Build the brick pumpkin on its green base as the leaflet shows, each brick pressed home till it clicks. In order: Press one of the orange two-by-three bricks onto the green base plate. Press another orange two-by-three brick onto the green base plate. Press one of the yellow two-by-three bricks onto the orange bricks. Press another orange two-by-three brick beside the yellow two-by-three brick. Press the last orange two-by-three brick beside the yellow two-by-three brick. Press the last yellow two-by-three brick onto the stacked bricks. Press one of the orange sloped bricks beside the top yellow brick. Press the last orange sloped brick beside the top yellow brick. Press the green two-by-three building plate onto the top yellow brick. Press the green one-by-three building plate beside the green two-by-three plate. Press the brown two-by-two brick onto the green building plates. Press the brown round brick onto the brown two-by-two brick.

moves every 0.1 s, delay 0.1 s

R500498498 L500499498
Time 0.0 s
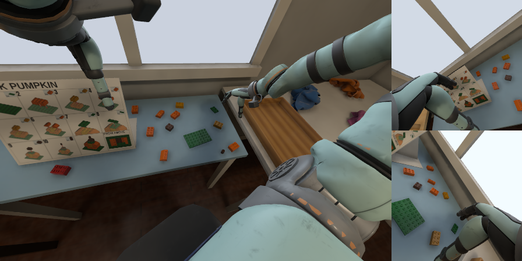C552 R546590354500600500442500582080t513490603i518589604m503590605e584491293 L461538301500600500558500418081t513510603i518411604m503410605e414490237 E464544

E510495
E536484
E569469
E596457
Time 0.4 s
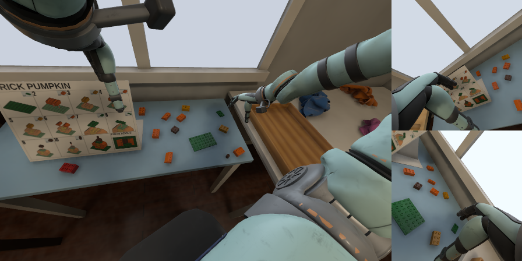C550 R561591346500600500453500588080t513490603i518589604m503590605e592492281 L470538304500600500547500412081t513510603i518411604m503410605e415490246 E472540

E607452
L499498499 E598456
E570469
hold
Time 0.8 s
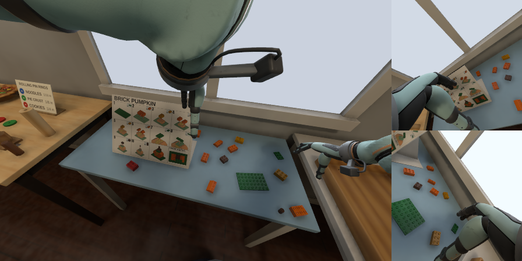C540 R602594308500600500493500600080t513490603i518589604m503590605e604495236 L502541307500600500507500400081t513510603i518411604m503410605e429493276 E496530

hold
hold
hold
hold
hold
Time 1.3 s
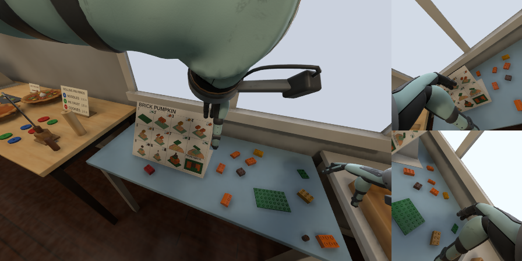C539 R606594302500600500499500600080t513490603i518589604m503590605e604495230 L506541306500600500501500400081t513510603i518411604m503410605e431494279 E499528

hold
R499495499 L499495498e501493495
R499486498501500500500e502491499 L499487497501500500500e502478485
R499478497e503483498 L499478496e503468480
R499474497e501478501 L499473496e503466481
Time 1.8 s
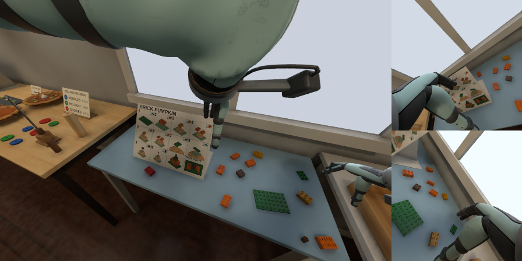C538 R606594304500600500499500600080t513490603i518589604m503590605e604495231 L506541308500600501501501400081t513510603i518411604m503410605e432490276 E499528

R499474498e499477503 L498474498e503470484
R499478500e500479504 L498478501e503474488
R499485501e506485503 L499485502e503478492
R499493501e509494502 L499494503e503485496
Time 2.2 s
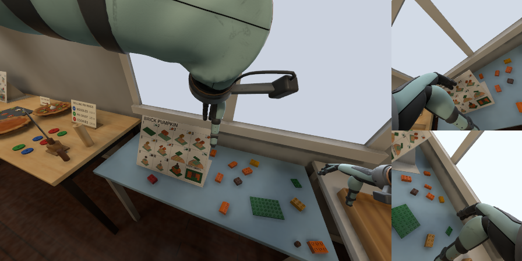C535 R606596310500600500499500600080t513490603i518589604m503590605e604498239 L506543315500600501501501400081t513510603i518411604m503410605e434489276 E499528

Re506499502 Le502494499
R499499499500500500500
hold
hold
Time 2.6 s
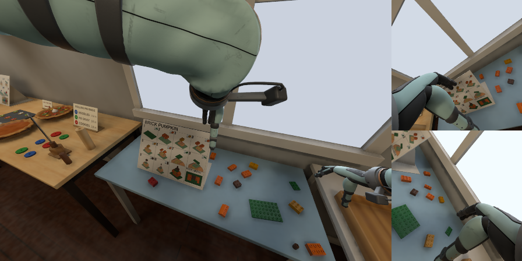C535 R606598311500600500499500600080t513490603i518589604m503590605e605499239 L506545316500600501501501400081t513510603i518411604m503410605e433489276 E499528

hold
B498499494
B493497482
L500498497500500500500 B486495467
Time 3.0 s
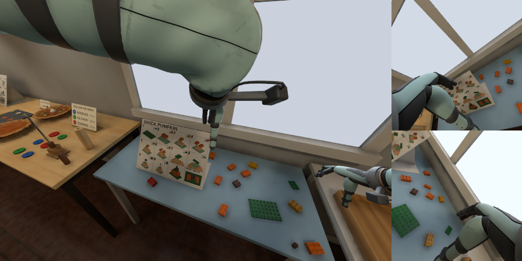C535 R607597310500600500499500600080t513490603i518589604m503590605e606499238 L506545315500600500501500400081t513510603i518411604m503410605e435488275 E499528

L501497495500500500500 B481493453
B477492443
B474491435
B472491431
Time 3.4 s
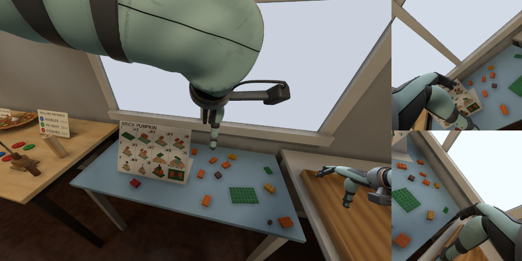C535 R606597310500600500499500600080t513490603i518589604m503590605e605499238 L506544315500600500501500400081t513510603i518411604m503410605e433488276 E499528

B471491429
B472491432
B475492438
B479493447
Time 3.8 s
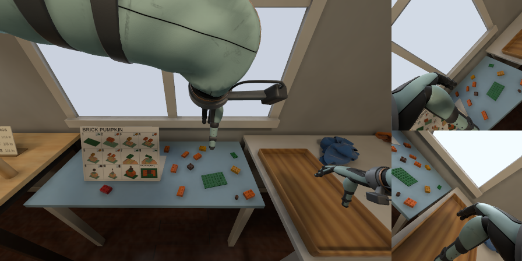C535 R606597311500600500499500600080t513490603i518589604m503590605e604499239 L506544316500600500501500400081t513510603i518411604m503410605e433489277 E499528

B484494459
B489496473
B495498487
B501499491
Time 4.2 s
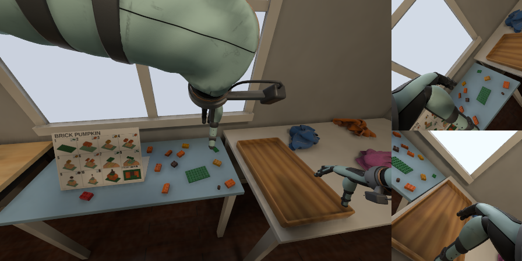C535 R606597311500600500499500600080t513490603i518589604m503590605e604499240 L506544316500600501501501400081t513510603i518411604m503410605e433489277 E499528

B507498482
B513497468
B518496454
B521495443
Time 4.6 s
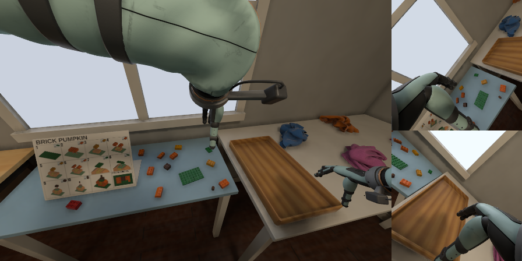C535 R607597311500600500499500600080t513490603i518589604m503590605e606499240 L506545316500600500501500400081t513510603i518411604m503410605e434489277 E499528

B524494435
B526493430
B526493429
B525493431
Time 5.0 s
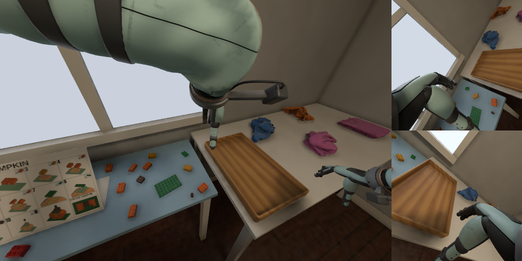C535 R606597311500600500499500600080t513490603i518589604m503590605e605499239 L506545316500600500501500400081t513510603i518411604m503410605e434489276 E499528

B523493437
B520494446
B516496458
B510498471
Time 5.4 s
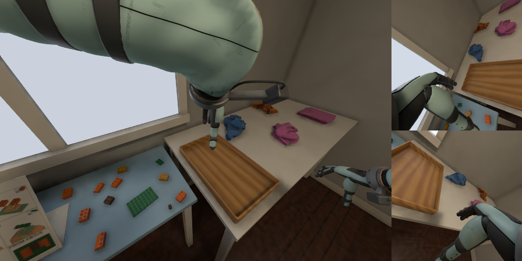C535 R606597310500600500499500600080t513490603i518589604m503590605e604499238 L506545315500600500501500400081t513510603i518411604m503410605e433488275 E499528

B505499486
hold
hold
hold
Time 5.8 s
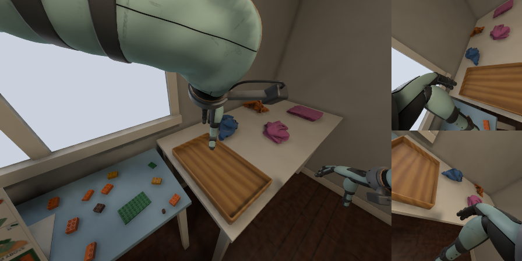C535 R606597311500600500499500600080t513490603i518589604m503590605e605499239 L506544315500600500501500400081t513510603i518411604m503410605e434489276 E499528

hold
hold
hold
L500499500500502500500
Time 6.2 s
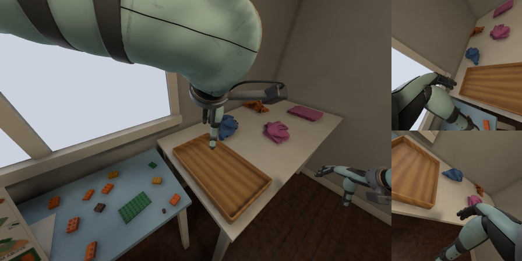C535 R606597311500600500499500600080t513490603i518589604m503590605e605499239 L506545316500600500501500400081t513510603i518411604m503410605e433489276 E499528

L503500501500506499500e497510512
L505501504500509499500e495518520
L506501509500510499500e493525525
L506501513500512497500e491531528
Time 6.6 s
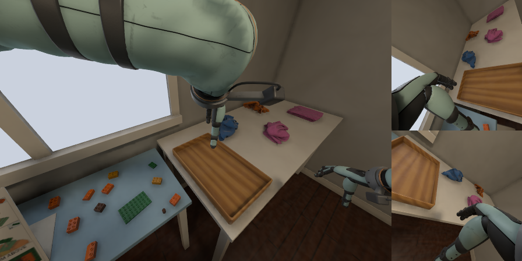C535 R606597311500600500499500600080t513490603i518589604m503590605e605499239 L509545318501600500489500401081t513510603i518411604m503410605e432496284 E499528

L504500518501513495500e487538530
L499498524503512494500e485545530
L492497530504509493500e482553529
L481498537505506492500e479560526
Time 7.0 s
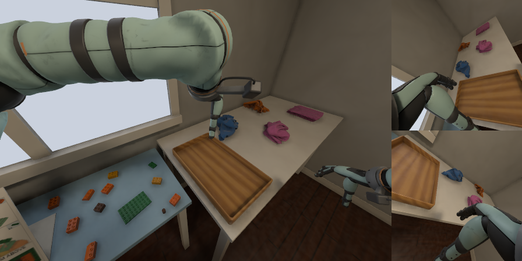C535 R606597311500600500499500600080t513490603i518589604m503590605e605499239 L509545329509600502472505404081t513510603i518411604m503410605e425515296 E499528

L468502545505502491500e477565520
L453508552505497492500e474569513
L438516554505492494500e473570505
L423525553504487496500e473569497
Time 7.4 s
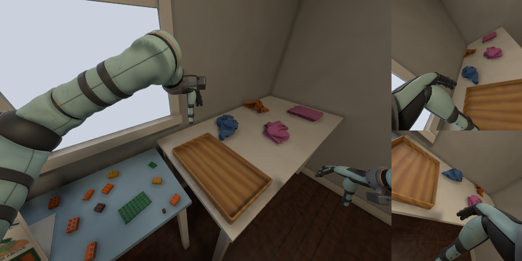C535 R606597311500600500499500600080t513490603i518589604m503590605e605498239 L490548352520597510477514404081t513510603i518411604m503410605e414544302 E499528

L410535547502484499500e473567489
L400545537499482502500e475564482
L395552525497481504500e477558477
L396555511495480506500e479551473
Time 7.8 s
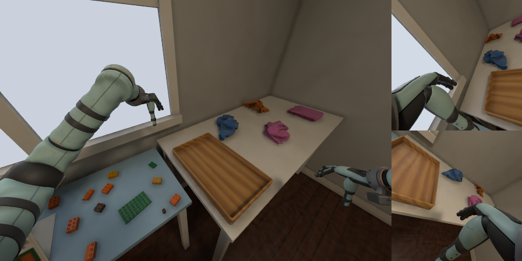C535 R606597311500600500499500600080t513490603i518589604m503590605e605499238 L448568369517598513502513401081t513510603i518411604m503410605e402571294 E499528

L402554499493481508500e482543472
L413549490493484508500e485535473
L426542484493486507500e488528476
L443533483493489506500e491520481
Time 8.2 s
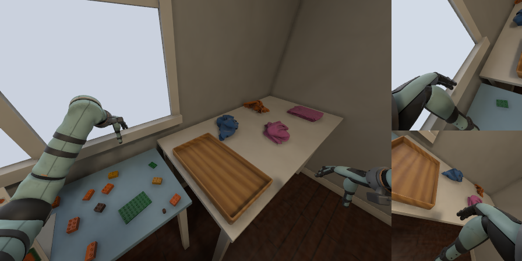C535 R607597311500600500499500600080t513490603i518589604m503590605e606499239 L409590366505600505525504403081t513510603i518411604m503410605e395588282 E499528

L461522486495492505500e495512487
L479511491497496503500e498506493
hold
L500499499500499501500
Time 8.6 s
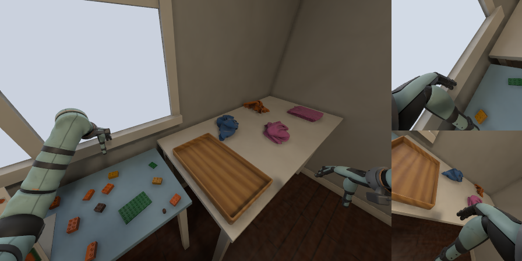C535 R607597311500600500499500600080t513490603i518589604m503590605e606499239 L398597362501600500532500405081t513510603i518411604m503410605e393591278 E499528

hold
hold
hold
hold
L500497498
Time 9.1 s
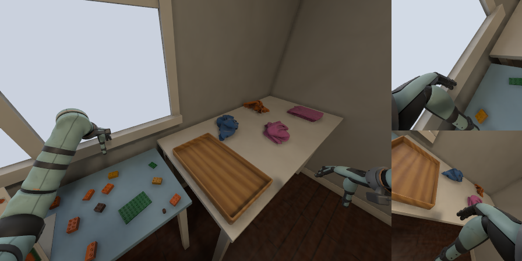C535 R607597311500600500499500600080t513490603i518589604m503590605e606499239 L398597362500600500533500406081t513510603i518411604m503410605e393591278 E499528

hold
L501497498
hold
hold
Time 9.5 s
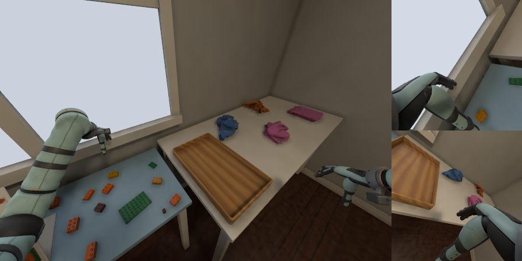C535 R607597311500600500499500600080t513490603i518589604m503590605e606499239 L398596362500600500533500406081t513510603i518411604m503410605e393591278 E499528

hold
L492504496501498500500t500495501i500505501m500506500
L483510491502494501500t500489501i500511501m500511500
L475515486504485502500t500489501i500512501m500512500
L468520484506477503500t500488500i500512500m500512500
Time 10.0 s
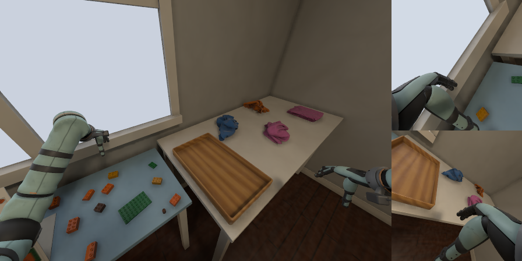C535 R606597311500600500499500600080t513490603i518589604m503590605e606499239 L393600360499600502540502408072t513503605i518419606m503418605e390595273 E499528

L466522483507474503500t500496500i500501500m500501500
L466522482507473502500t500485500i500508500m500505500
L466522482508473502500t500497500i500503500
L467522483508474502500t500490500i500506500
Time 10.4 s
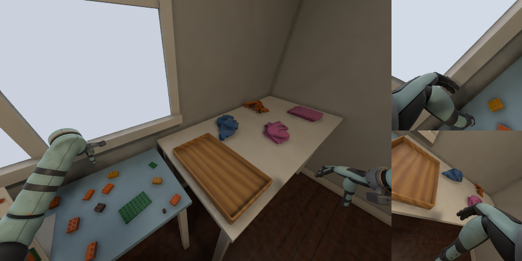C535 R607597311500600500499500600080t513490603i518589604m503590605e606499239 L378610353493599511572513432053t513492605i518427606m503425605e389602263 E499528

L467523483509474501500t500503500i500499500m500502500
L466523482510474500500i500499500
L466523482510474499500
L466523483510474498500e504508492
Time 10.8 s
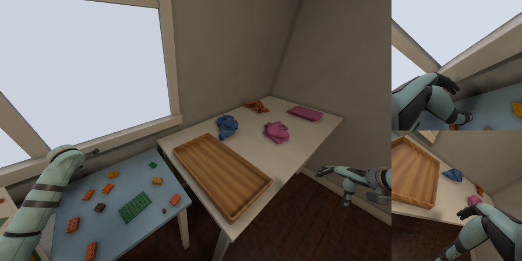C535 R607597311500600500499500600080t513490603i518589604m503590605e606499239 L363620346487597521592520467051t513491605i518429606m504428605e391608257 E499528

L466523483510474498500e503506495
L466522482511474498500e505506497
L466523482511474497500e505505499
L466523483512475496500
